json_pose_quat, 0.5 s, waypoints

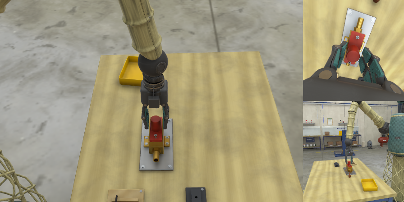R 588 -416 111, 0 0 -100, 77 -64 0, 46. Base. Camera 15 -1209 1026, 44 62 -65, 79 -61 -5
{"arm": {"position": [0.588, -0.416, 0.111], "rotation": [0.001, -0.906, -0.424, 0.001], "gripper": 0.046}, "base": [0.000, 0.000, 0.000]}

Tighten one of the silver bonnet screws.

{"arm": {"position": [0.559, -0.452, 0.130], "rotation": [-0.002, -0.907, -0.420, 0.003], "gripper": 0.017}}
